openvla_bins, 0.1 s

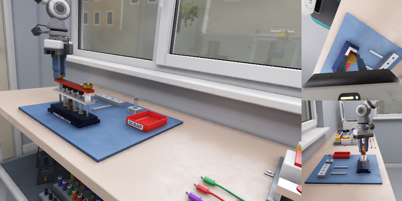R -337 -97 733, -10 96 26, 7 -25 96, 29. Base. Camera 284, 10 -96 -26

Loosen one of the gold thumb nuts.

128 128 128 132 90 117 0 128 128 128
